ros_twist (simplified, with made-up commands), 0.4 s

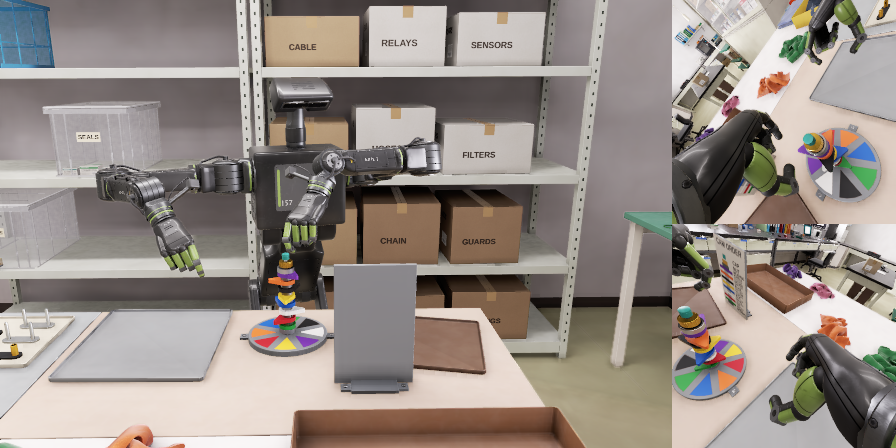R 453 -321 202, -6 37 -93, 98 17 0, 40, tips 15 9 115, 15 85 116, 6 44 74, -10 40 66, -21 39 60. L 476 -82 238, 0 -1 -100, -71 71 -1, 26, tips 16 -18 109, 16 -76 112, 7 -43 73, -10 -40 62, -21 -39 57. Base. Camera 1701 -311 642, -93 24 -26, 25 97 0

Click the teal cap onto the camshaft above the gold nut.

right_twist: {linear: {x: 0.000, y: 0.001, z: 0.000}, angular: {x: 0.00, y: 0.00, z: 0.00}}
right_gripper: {position: 0.040}
right_thumb: {thumb_x: 0.000, thumb_y: 0.000, thumb_z: 0.000}
right_index: {index_x: 0.000, index_y: 0.000, index_z: 0.000}
right_middle: {middle_x: 0.000, middle_y: 0.000, middle_z: 0.000}
right_ring: {ring_x: 0.000, ring_y: 0.000, ring_z: 0.000}
right_little: {little_x: 0.000, little_y: 0.000, little_z: 0.000}
left_twist: {linear: {x: -0.016, y: 0.193, z: -0.004}, angular: {x: 0.00, y: 0.00, z: 0.00}}
left_gripper: {position: 0.040}
left_thumb: {thumb_x: -0.001, thumb_y: 0.007, thumb_z: 0.006}
left_index: {index_x: 0.000, index_y: -0.002, index_z: 0.003}
left_middle: {middle_x: 0.000, middle_y: 0.000, middle_z: 0.000}
left_ring: {ring_x: 0.000, ring_y: -0.001, ring_z: 0.005}
left_little: {little_x: 0.000, little_y: 0.000, little_z: 0.000}
cmd_vel: {linear: {x: 0.000, y: 0.000}, angular: {z: 0.000}}
